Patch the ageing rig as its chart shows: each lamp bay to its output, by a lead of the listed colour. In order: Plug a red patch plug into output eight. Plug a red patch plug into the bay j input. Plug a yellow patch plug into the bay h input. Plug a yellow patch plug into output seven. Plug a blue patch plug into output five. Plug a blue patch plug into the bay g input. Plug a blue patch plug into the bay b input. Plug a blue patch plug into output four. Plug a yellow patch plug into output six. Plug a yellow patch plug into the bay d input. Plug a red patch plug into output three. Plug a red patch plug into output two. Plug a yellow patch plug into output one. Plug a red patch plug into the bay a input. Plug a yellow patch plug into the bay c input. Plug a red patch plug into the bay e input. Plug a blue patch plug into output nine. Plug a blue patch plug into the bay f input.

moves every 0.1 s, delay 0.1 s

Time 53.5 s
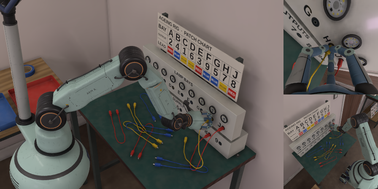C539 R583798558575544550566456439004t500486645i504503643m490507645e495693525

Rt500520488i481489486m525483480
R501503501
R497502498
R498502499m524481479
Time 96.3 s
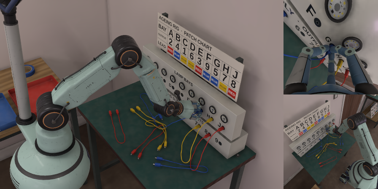C539 R572798574570552549571457444007t500487645i504504642m488510646e488687535

hold
hold
R499500499t500501500
R498500499
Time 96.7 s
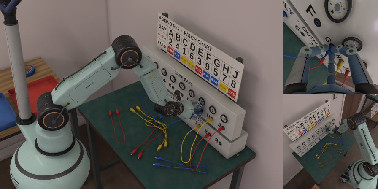C539 R572798574570552549571457444011t500485644i507505642m487510646e489687535

R498500499
hold
hold
hold
R490495493
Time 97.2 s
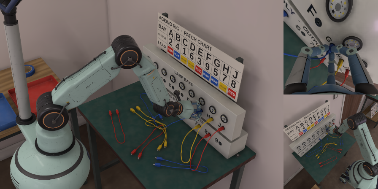C539 R571798574570552549571457444011t500486644i507505643m487510646e488687535

R480490487
R475490489498502504500i503501501m499500500
R474492495495504509500t500498501i506503502m498500500
R471497507494505513500t500497502i507503503
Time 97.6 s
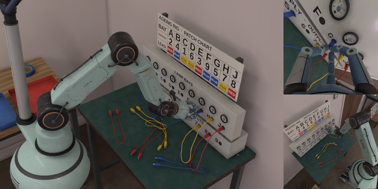C539 R564795570569554548571458444011t500486644i508505643m487510646e484681533

R467502517493504515500t500496502i506503503m498499501
R466507526493503516500i504502502
R466510531493502516500
R468511534493501515500t500499500
